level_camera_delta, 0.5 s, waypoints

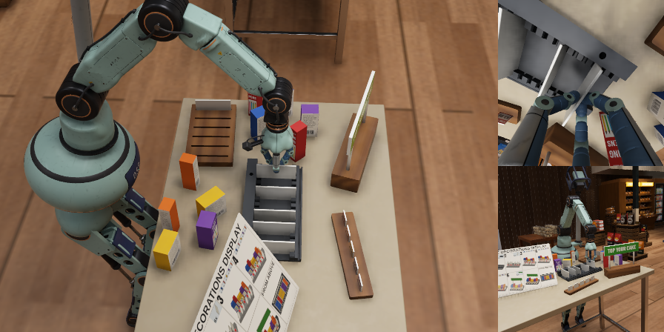R 49 1309 1142, 0 100 -6, 7 6 100, 1, tips 0 -10 146, 5 5 146, -7 5 145. Base. Camera 1389, -2 75 66, 100 2 0

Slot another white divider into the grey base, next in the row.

R501521500500500500499t500511494i489491492m510493494
